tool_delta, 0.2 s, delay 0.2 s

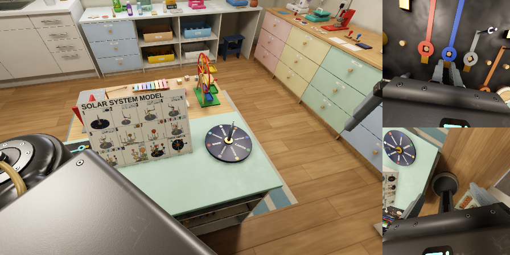R 327 213 167, 0 100 0, 81 0 -59, 110. L -659 661 257, -4 99 16, 97 0 25, 15. Base. Head 36 48. Camera 684, 0 74 67, 100 0 0

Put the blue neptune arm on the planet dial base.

R500500500 L502500492500500500492 B500500500
